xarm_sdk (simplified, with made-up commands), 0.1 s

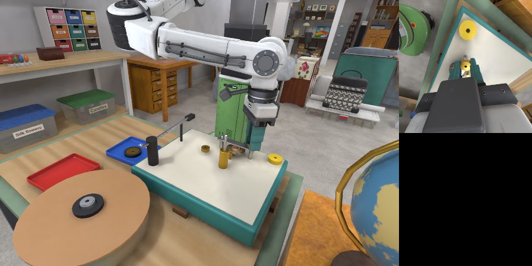R 513 415 921, 0 0 -100, 67 75 0, 24. Base. Camera 981 618 1208, -67 -57 -47, -66 75 4
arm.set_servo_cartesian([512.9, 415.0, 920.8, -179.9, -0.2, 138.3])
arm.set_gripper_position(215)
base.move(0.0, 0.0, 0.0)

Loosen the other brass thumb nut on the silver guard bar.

arm.set_servo_cartesian([513.0, 415.1, 920.5, -180.3, 0.1, 165.8])
arm.set_gripper_position(3)
